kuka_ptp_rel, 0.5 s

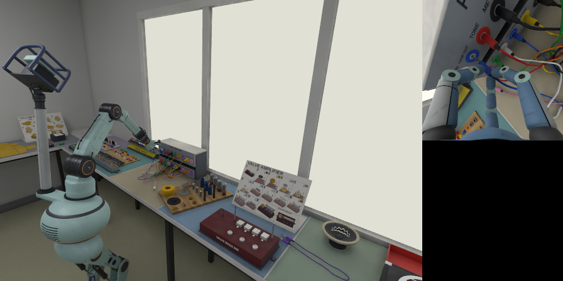R joints -2 34 94 -64 20 -103, 664 -55 153, 57 -28 -77, -75 21 -63, 12, tips 0 -25 146, 9 1 143, -9 1 143. Torso joints 284. Base. Camera -872 -1080 857, 89 33 -31, 35 -94 2

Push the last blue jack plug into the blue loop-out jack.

PTP_REL {A1 1.15, A2 2.15, A3 -7.18, A4 19.24, A5 3.20, A6 -20.21}
GRIP(0.0)
